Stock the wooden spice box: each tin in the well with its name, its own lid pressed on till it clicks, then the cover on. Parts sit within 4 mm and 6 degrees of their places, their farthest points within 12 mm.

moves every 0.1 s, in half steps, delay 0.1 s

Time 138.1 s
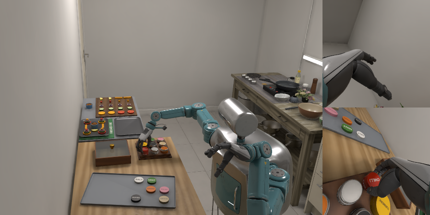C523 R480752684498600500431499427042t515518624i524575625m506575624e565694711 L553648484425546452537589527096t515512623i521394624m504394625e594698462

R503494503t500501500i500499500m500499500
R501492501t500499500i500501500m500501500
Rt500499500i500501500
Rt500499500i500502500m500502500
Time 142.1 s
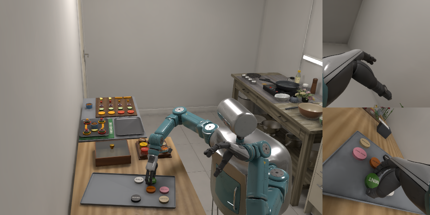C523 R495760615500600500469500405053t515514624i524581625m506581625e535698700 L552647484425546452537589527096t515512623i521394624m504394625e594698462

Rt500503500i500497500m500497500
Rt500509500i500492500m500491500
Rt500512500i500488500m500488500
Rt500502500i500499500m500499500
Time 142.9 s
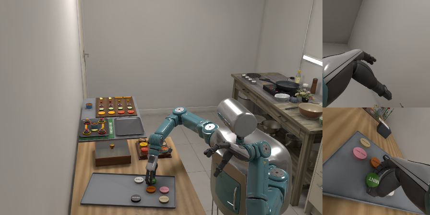C523 R495760615500600500469500405045t515518624i524578625m506578625e535698700 L552647484425546452537589527096t515512623i521394624m504394625e594698462

R499460513i499490499m500491498
R499442537500502500500
R497436562500506500500
R494446587500506500500e568486535
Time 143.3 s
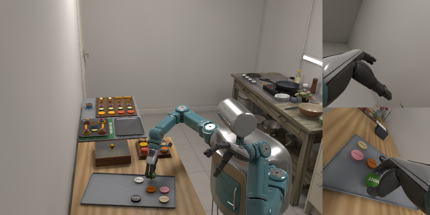C523 R495750620500600500467500405045t515518624i524578625m506577625e539696702 L552648484425546452537589527096t515512623i521394624m504394625e594698462

R494462602500506500500
R493478609499508499500
R494488614501510499500
R494494614501508499500
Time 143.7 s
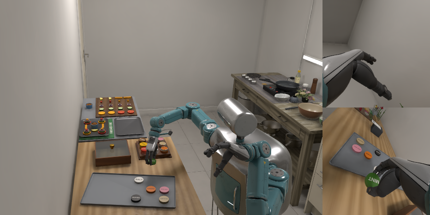C523 R493743645500600500461500408045t515518624i524577625m506577625e558692710 L552648484425546452537589527096t515512623i521394624m504394625e594698462

R494498614500508500500
R493502612500508500500
R494502614501508499500e531506504
R493500615503508500500e524510503
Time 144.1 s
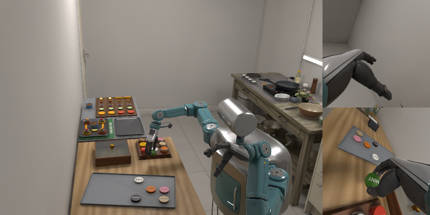C523 R492743669500600499456499410045t515518624i524577625m506577625e568692711 L552647484425546452537589527096t515512623i521394624m504394625e594698462

R493500615503508500500
R493500612500508500500
R493502612500510500500
R493502612503510500500
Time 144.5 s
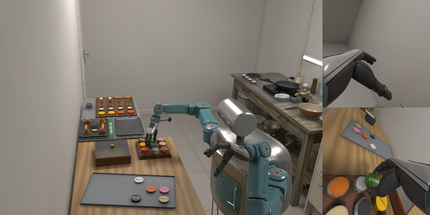C523 R491743690500600499452499413045t515518624i524577625m506577625e570693712 L552647484425546452537589527096t515512623i521394624m504394625e594698462

R494502608503508500500
R495504595501506499500
R494506581501506499500
R494508557
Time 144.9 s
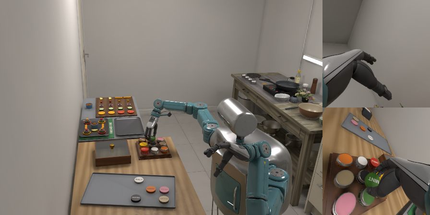C523 R490743714500600499446499416045t515518624i524577625m506577625e565694711 L552647484425546452537589527096t515512623i521394624m504394625e594698462

R497508536501502501500
R498506517501502501500
hold
hold
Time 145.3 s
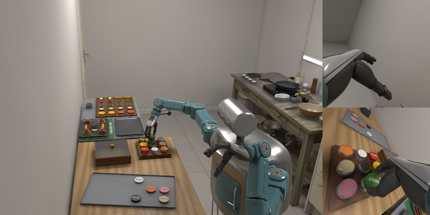C523 R490745719500600500445500416045t515518624i524577625m506577625e563695711 L552647484425546452537589527096t515512623i521394624m504394625e594698462

R500500500
R501500501t500520496i499489498m500491498
R505508507492500506500t502532491i498482496m500485495
R508516510484500512500t503538487i498479495m500482494
R506518508486500509500t504539487m500481494
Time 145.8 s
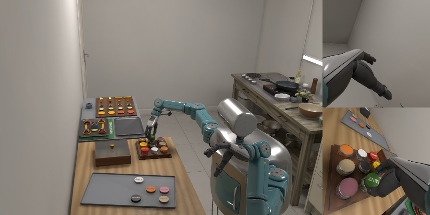C523 R490746719497600496445495417044t514518624i524577625m506576625e563695711 L552648484425546452537589527096t515512623i521394624m504394625e594698462

R501514501t504538488m499482495
R496510496501500499500t504535489i498481496m499483495
R495508493506500497500t503531491i498483497m499485496
R497508494510500492500t503526493i498486497m500488497
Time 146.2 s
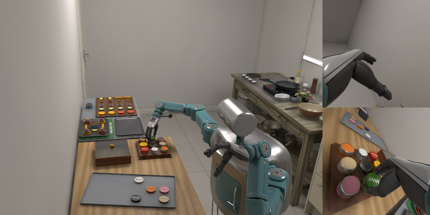C523 R490749719495600493445491417043t514518624i524577625m506576625e563697711 L552648484425546452537589527096t515512623i521394624m504394625e594698462

R498512496514500491500t503529492i498484497m500487496
R497518497511500494500t505541485i498478495m500481494
R500522500t505543484i498477494m500480493
R501526501501500499500t505544483i497475494m499478493
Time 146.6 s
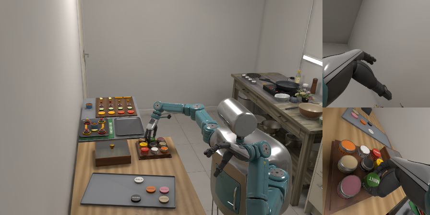C523 R490751719499600500445500417042t514519624i524577625m507576625e563696711 L552647484425546452537589527096t515512623i521394624m504394625e594698462

R501534501i497475494m499478493
R501534501
hold
hold
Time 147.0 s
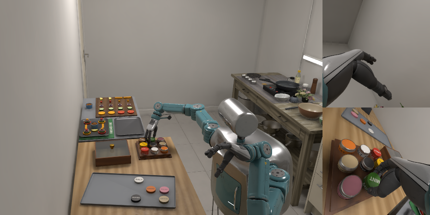C523 R490752719499600500444499417042t513518624i524575625m506575624e563696711 L553648483425546452537589527096t515512623i521394624m504394625e594698462

R502510504t506542485i498478495m500480494
R502492504t504530492i499485497m500486497
R500492503t501510498i499495499m500495499
Rt500499500i499500500m500500499
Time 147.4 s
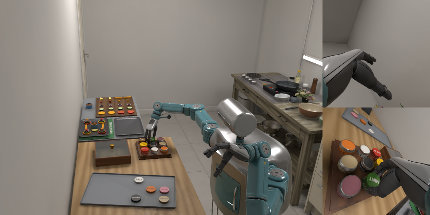C523 R490751719500600500445500417043t513518624i524576625m506575625e563696711 L552648484425546452537589527096t515512623i521394624m504394625e594698462

Rt500499500i499501500m500500499
Rt500499500i500501500m500501499
Rt500499500i500502500m500502500
Rt500495500i500506500m500505500
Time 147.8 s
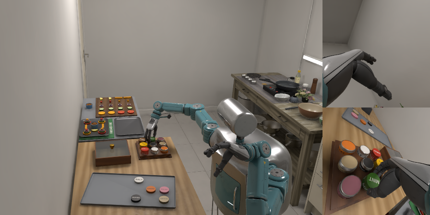C523 R490750719500600500445500417048t513515624i524578625m506577624e563696711 L552647484425546452537589527096t515512623i521394624m504394625e594698462

Rt501494500i500506500m500507501
Rt502497500i500504500m500505501
Rt502500500i500499500m500502500
R500496500t501499500i500501500m500501500
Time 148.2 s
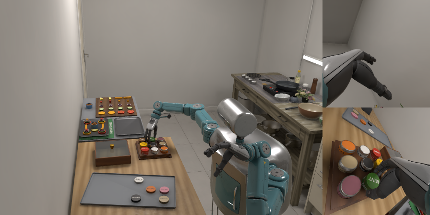C523 R490750719500600500445500417058t514510624i524583625m506583625e563696711 L552647484425546452537589527096t515512623i521394624m504394625e594698462

R500478500
R501458496
R499442477
R496436453
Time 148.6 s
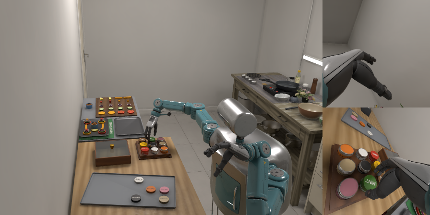C523 R490743717500600500445500417060t515509624i524584625m506584625e564694711 L552647484425546452537589527096t515512623i521394624m504394625e594698462

R492452423
R491476397
R490490386
R490496386
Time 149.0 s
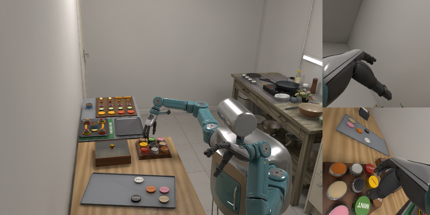C523 R488736698500600501445501417060t515509624i524584625m506584625e568691711 L552647484425546452537589527096t515512623i521394624m504394625e594698462

R490498386
R489500384e483504498
R489500384
R490500386
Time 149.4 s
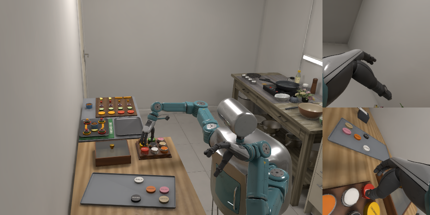C523 R485735673500600501445501417060t515509624i524584625m506584625e565691711 L552647484425546452537589527096t515512623i521394624m504394625e594698462

R490500386
R490500386
R490500386
R490500386
